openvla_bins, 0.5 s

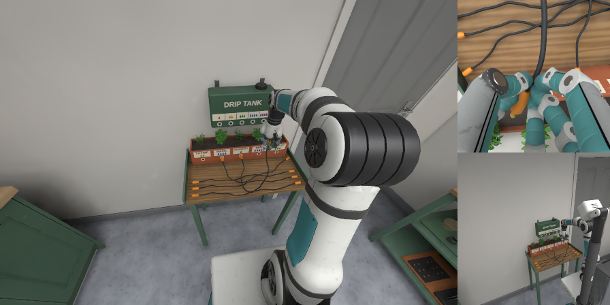R 193 -35 763, 0 65 76, -60 -61 52, 4, tips 0 -16 148, 14 -4 146, 4 2 149, -4 10 152, -22 -9 146. Base. Camera 732, 0 -73 -68

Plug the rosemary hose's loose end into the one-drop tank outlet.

43 117 103 133 98 93 0 128 128 128 128 128 128 128 128 128 128 128 128 128 128 128 128 128 128
